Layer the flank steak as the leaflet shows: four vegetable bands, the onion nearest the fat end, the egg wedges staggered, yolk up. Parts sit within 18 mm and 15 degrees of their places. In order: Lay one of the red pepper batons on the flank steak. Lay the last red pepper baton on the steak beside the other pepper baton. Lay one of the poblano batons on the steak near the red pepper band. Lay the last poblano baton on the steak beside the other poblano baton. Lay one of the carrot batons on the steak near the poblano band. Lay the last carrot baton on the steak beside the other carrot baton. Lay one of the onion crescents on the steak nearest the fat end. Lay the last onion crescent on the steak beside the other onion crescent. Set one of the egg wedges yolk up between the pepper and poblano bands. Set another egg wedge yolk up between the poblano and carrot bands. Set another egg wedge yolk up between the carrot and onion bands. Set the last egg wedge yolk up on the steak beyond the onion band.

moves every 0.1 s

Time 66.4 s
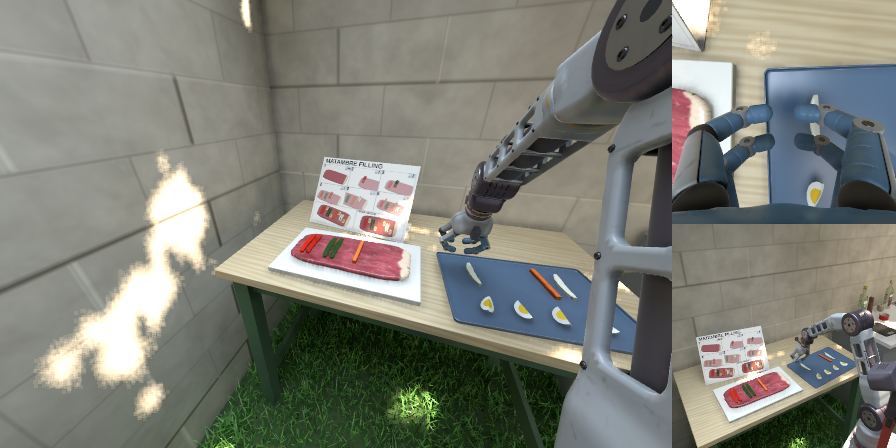C527 R596593395508593537597501477021t518482631i518518631m482518631r482482631e563486296

R555500488500498499500
R555500488500498500500
R555500488500498500500
R555500488500498500500
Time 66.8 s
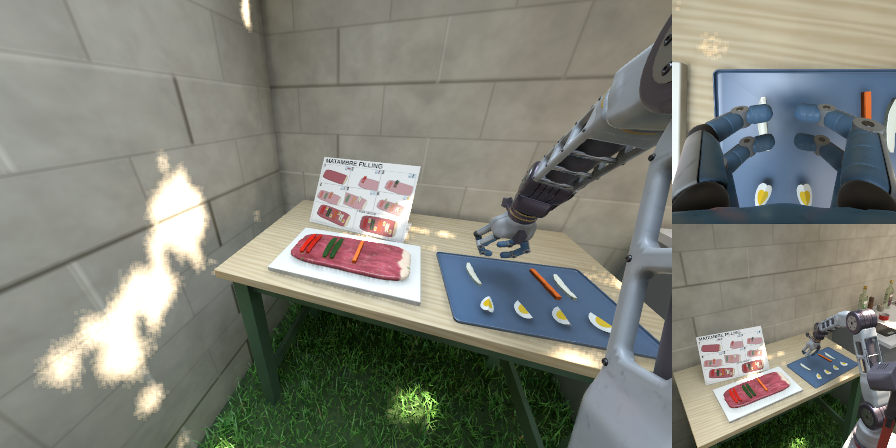C527 R619593390507592537598500480021t518482631i518518631m482518631r482482631e573488296

R555500488500498499500
R556501488500498499500
R554502488
R548506489500499500500
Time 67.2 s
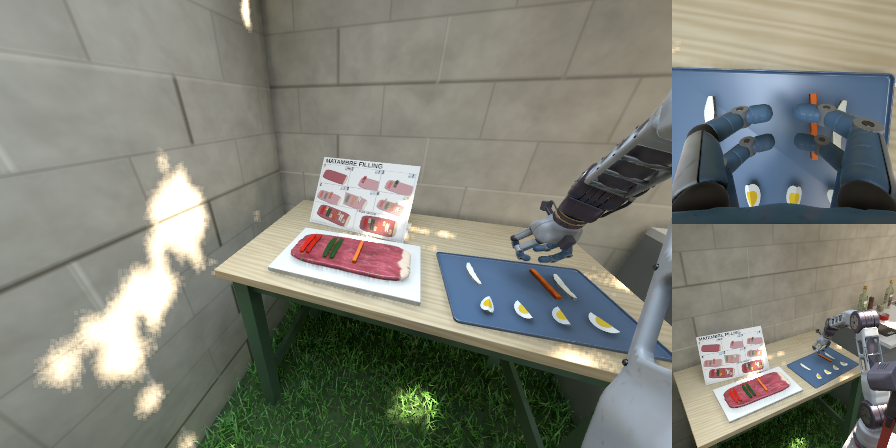C527 R642593385507592537598500482021t518482631i518518631m482518631r482482631e584493296

R539509491500499500500
R527514494
R515517497
R506516499
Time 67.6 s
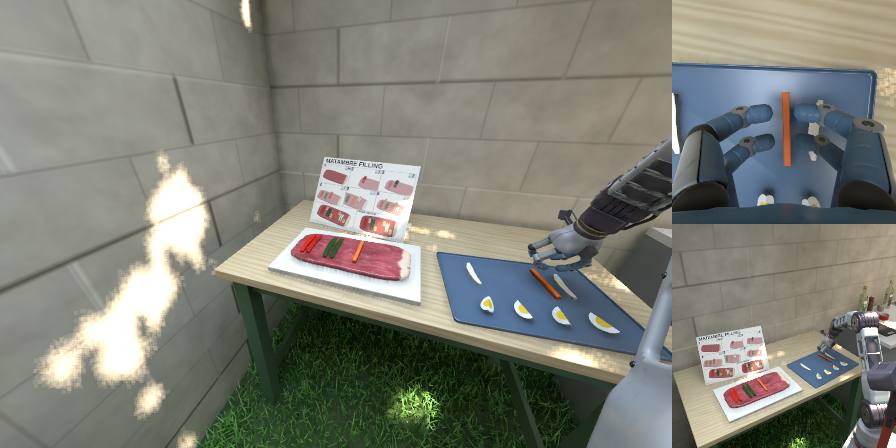C527 R652599383506593537599500483021t518482631i518518631m482518631r482482631e592497298

R502511499
R500505500
R499502500500499500500
R499500500
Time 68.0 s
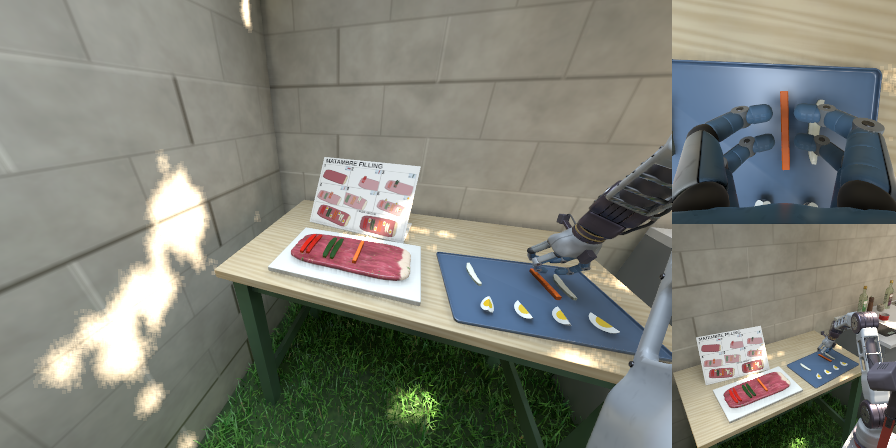C527 R652601383506592538599500484021t518482631i518518631m482518631r482482631e593498299

hold
R500501500
R500507500
R500514500
R499518500
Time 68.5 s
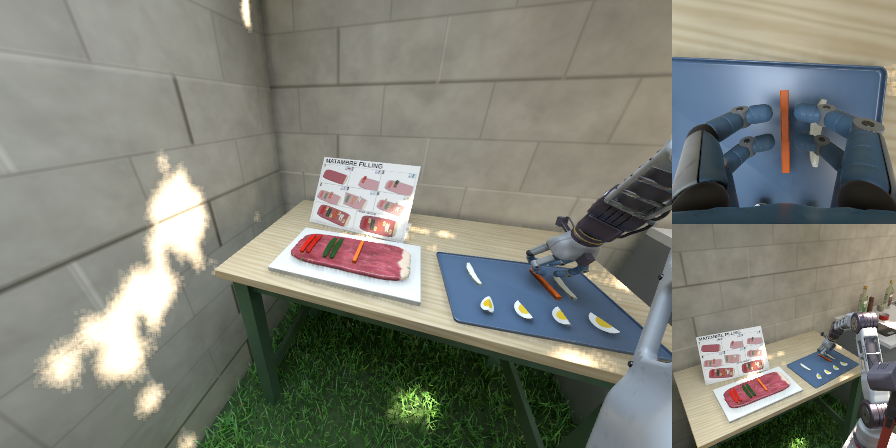C527 R652604383506593538599500484021t518482631i518518631m482518631r482482631e593499300

R499516499
R499512499500499500500
R500507500
hold
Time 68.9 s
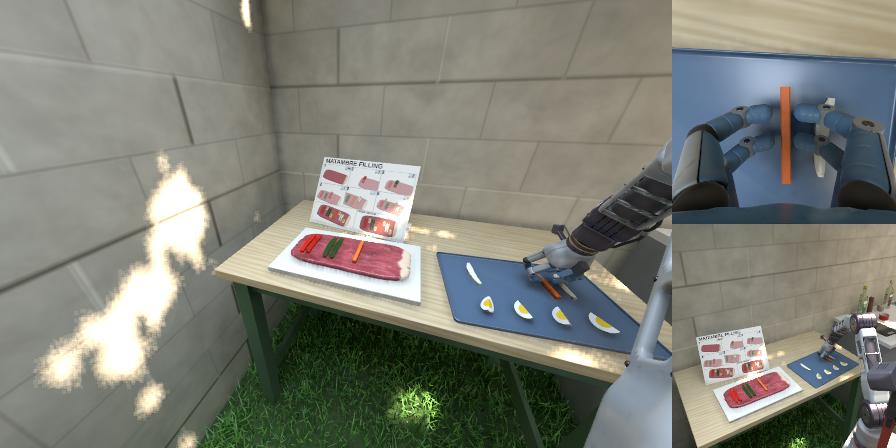C527 R652609383506592538599500485021t518482631i518518631m482518631r482482631e595501301

hold
hold
R500500500t500504500i500497500m500496500r500504500
R500501500t500506500i500495500m500495500r500505500
Ri500495500m500495500r500505500
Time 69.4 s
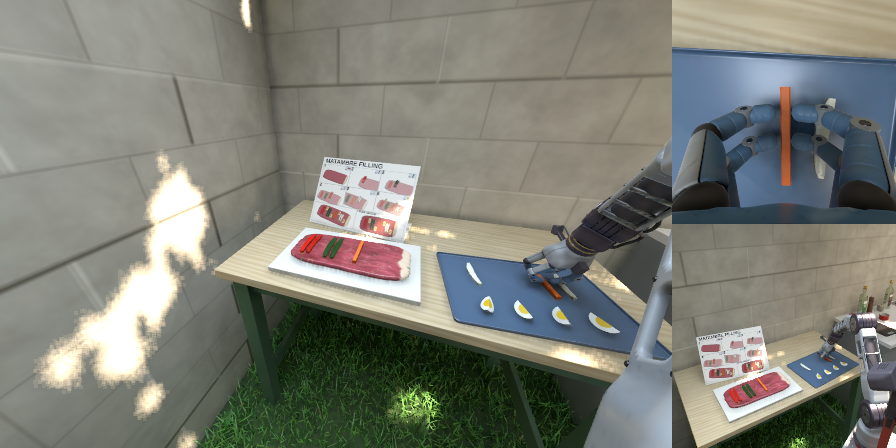C527 R652610383506592538599500485013t518486631i518515631m482515631r482485631e595501301

R500501500t500504500i500495500m500495500r500505500
R500501500t500503500i500495500m500495500r500505500
R500502500t500503500i500495500m500495500r500505500
Rt500504500i500495500m500497500r500503500
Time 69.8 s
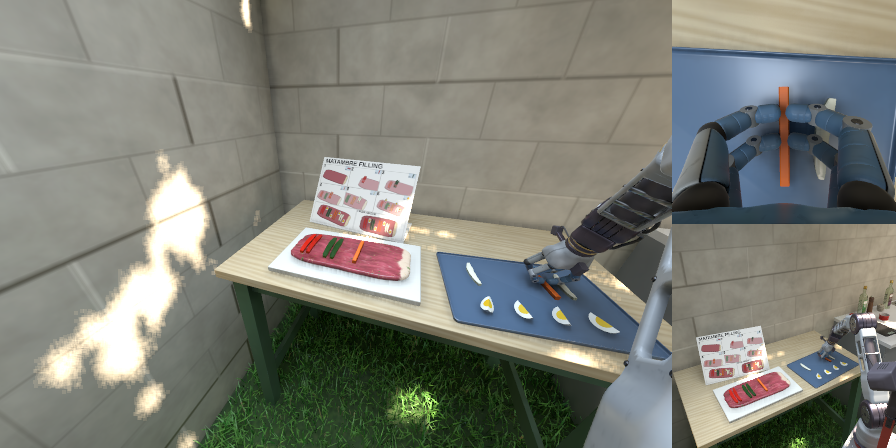C527 R652610383506592538599500485003t518490631i518509631m482511632r482489632e595501301

R500502500t500504500i500495500m500499499r500501499
R500501500t500504500i500496500
Rt500500499i500499499m500497498r500503498
R500500500t500500498i500498498m500495498r500505498
R500499500
R500497500t500503498i500495497m500492496r500508496
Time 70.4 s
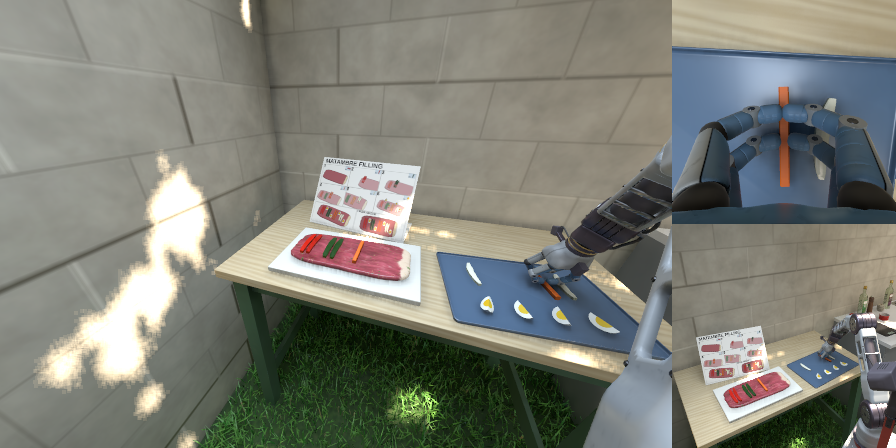C527 R652610383506593538599500485000t518492630i518506630m482511631r482489631e595501301

R500493500t500505497i500493495m500489494r500511494
R500487500t500501499i500499499m500495497r500505497
R500482500
R500483500
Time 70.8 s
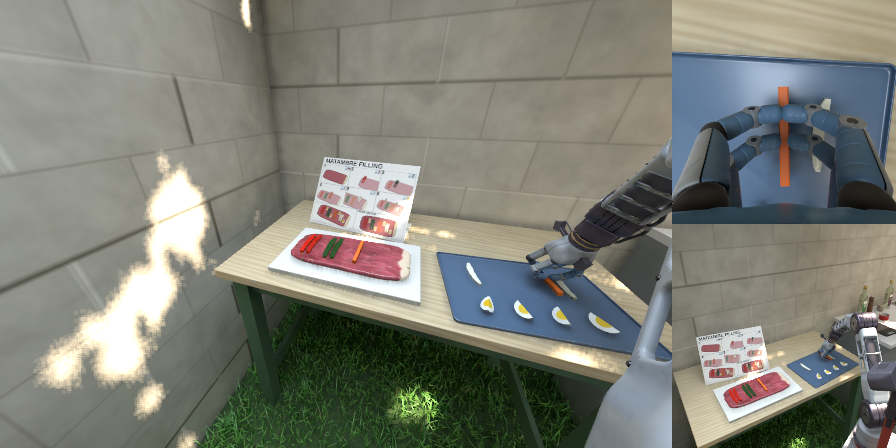C527 R652606383506592538599500485000t518493630i518506629m482511631r482489631e594499300

R500487500t500501500
R501493500
hold
R500500500
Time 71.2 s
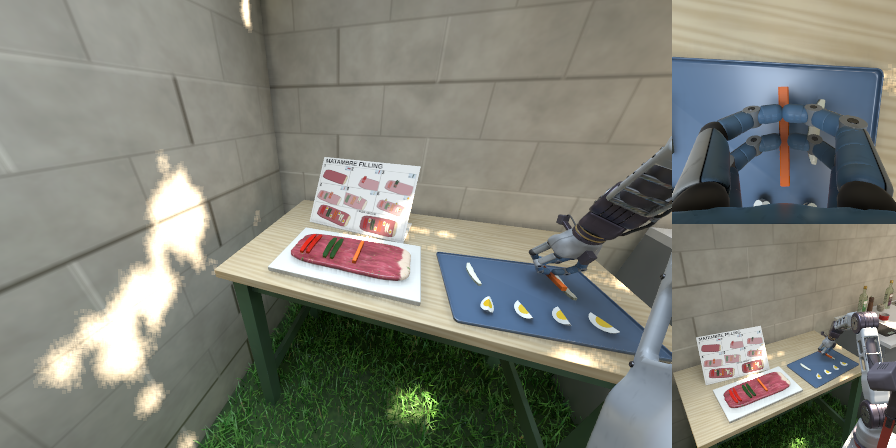C527 R652602383506592538599500485000t518492630i518506629m482511631r482489631e593498299

hold
R498499500
R493496502
R486492504500501500500
R476487506
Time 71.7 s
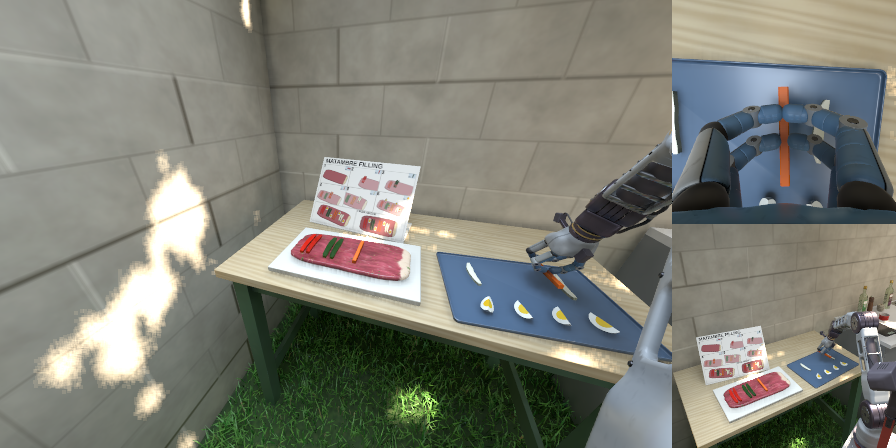C527 R649600384506592538599500484000t518492630i518506629m482511631r482489631e591497298

R467483507499501500500
R458483509499502500500
R453486511499502500500
R450490512
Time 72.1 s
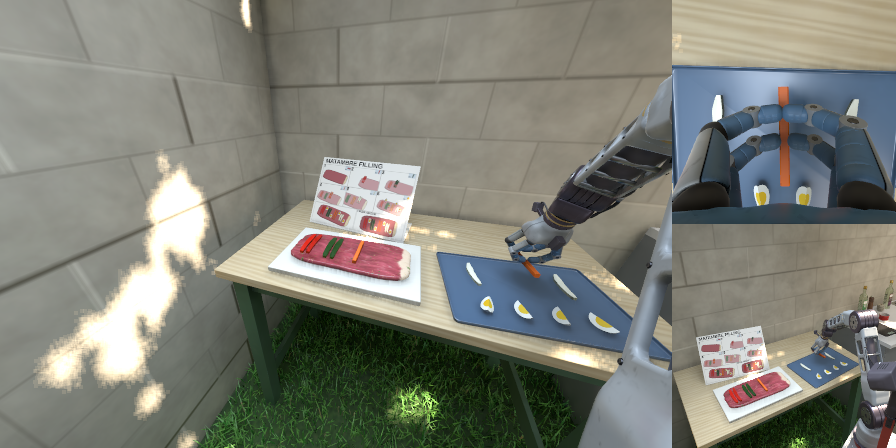C527 R633593387507593537598500482000t518492630i518506629m482511631r482489631e580491296

R449494512499501500500
R449497512499502501500
R449499512499502501500
R449500512499502501500
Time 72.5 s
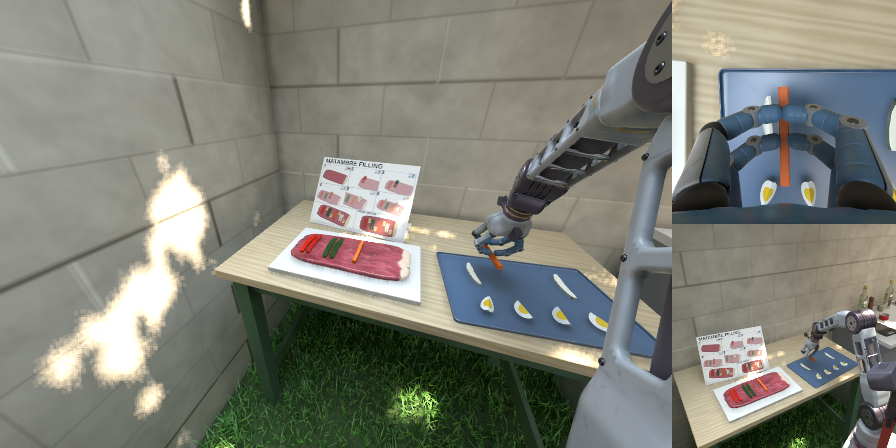C527 R611592392507593535598500480000t518492630i518506629m482511631r482489631e570488296

R448500511499502500500
R448499511499502500500
R448500512499502501500
R449501512499502501500
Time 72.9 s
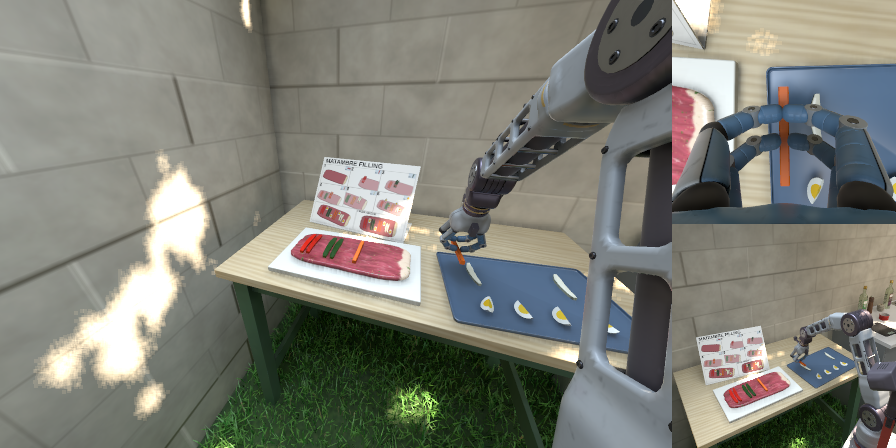C527 R589592397508594534597500476000t518492630i518506629m482511631r482489631e561487297

R449500512
R449500512499501500500
R449500512499502501500
R448501512499502501500
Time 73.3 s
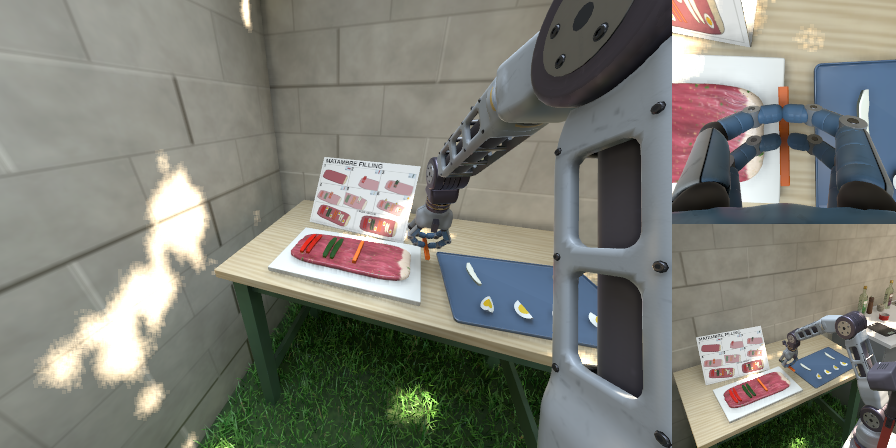C527 R568592402509594532597500474000t518492630i518506629m482511631r482489631e553487300

R448500511499502501500
R448500512
R449500512499502500500
R449500512
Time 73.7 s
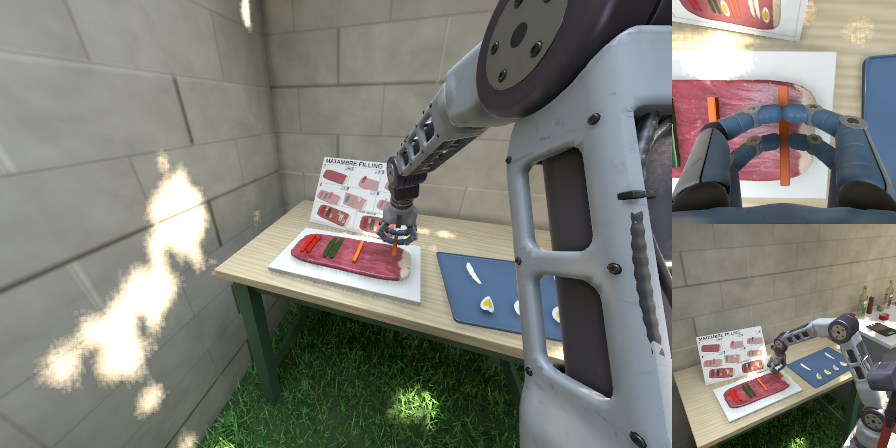C527 R546592407509595530596500471000t518492630i518506629m482511631r482489631e544490304

R449500512500501500500
R450502511500501501500
R452505511499501501500
R459509509
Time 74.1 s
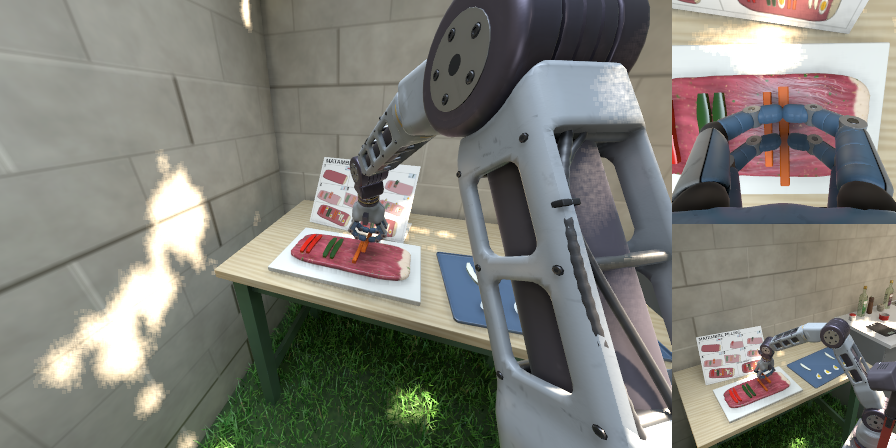C527 R525593412510595529595500469000t518492630i518506629m482511631r482489631e535494309

R468514507500501500500
R482517504
R493518502
R499513500
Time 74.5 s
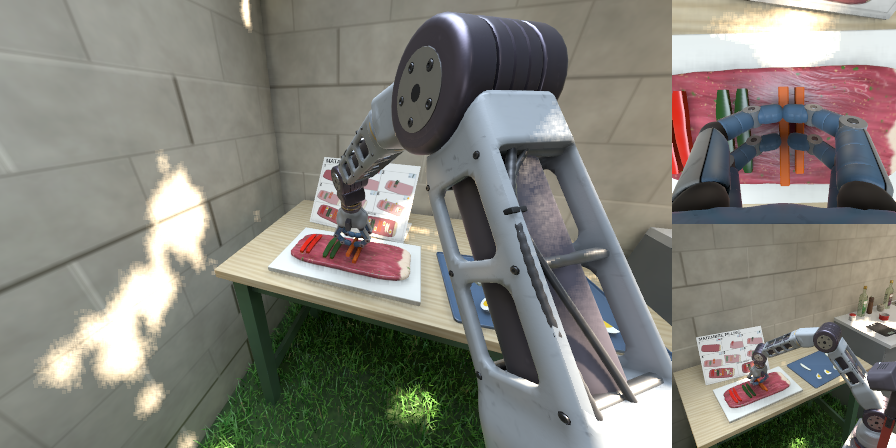C527 R516599414510595529595499469000t518492630i518506629m482511631r482489631e531498314

R499508500
R500503500
hold
hold
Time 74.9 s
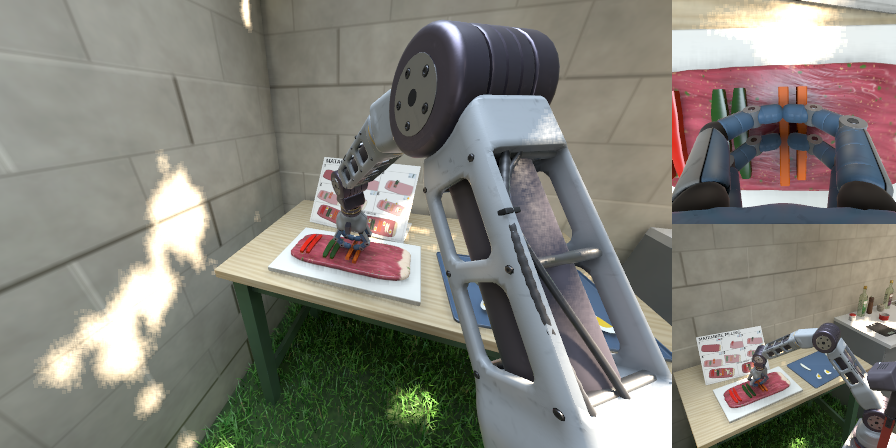C527 R515601414510595529595500469000t518492630i518506629m482511631r482489631e530499315

hold
Rt500500499i500499500m500496498r500504498
Rt500496500i500504500m500500498r500500498
Rt500492501i500510501m500505499r500495499
Rt500491501i500511501m500506500r500494500
hold
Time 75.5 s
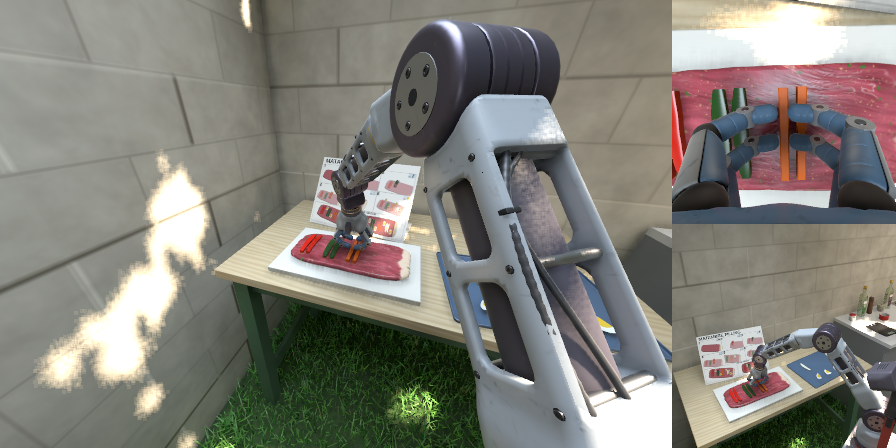C527 R515601414510595529595500469013t518485631i518514630m482515630r482485630e530498315

Rm500503500r500497500
hold
hold
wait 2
R500495500t500498500i500503500m500503500r500497500
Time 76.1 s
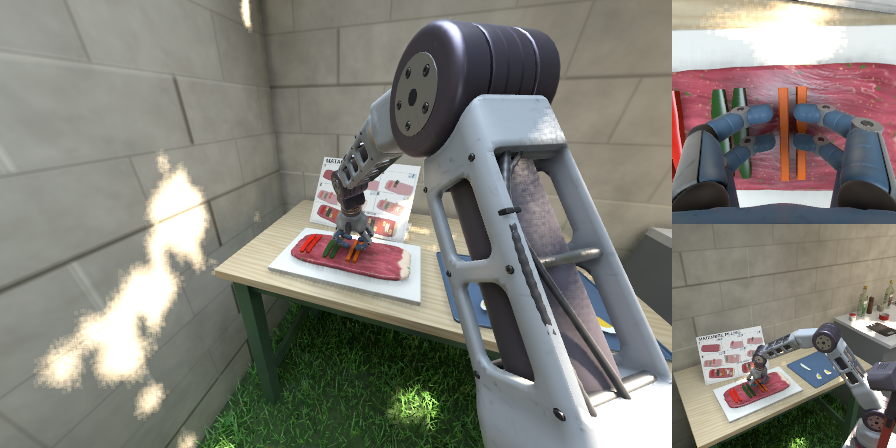C527 R515601414510595529595500469020t518482631i518518631m482518630r482482631e530498315

R502489499t500497500
R510483498500499500500
R521482496
R535485493501499500500
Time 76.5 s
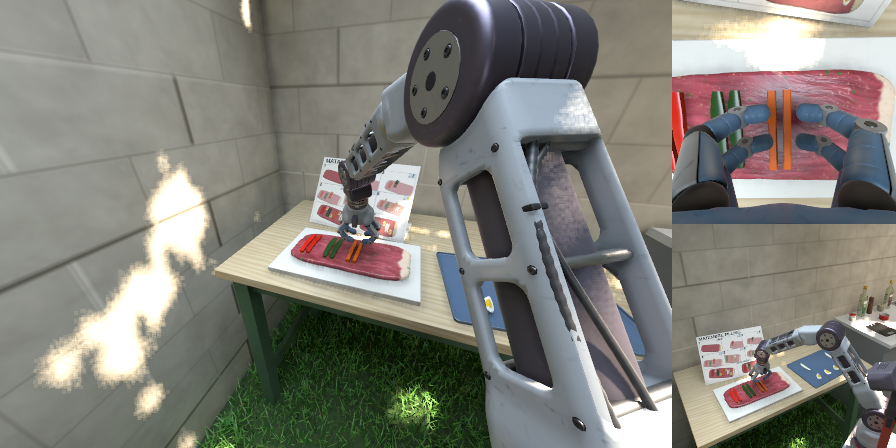C527 R521595412510595530595500470025t518479631i518520631m482520631r482480631e533496311

R546491490501498500500
R551496489
R551499489501498500500
R551500489
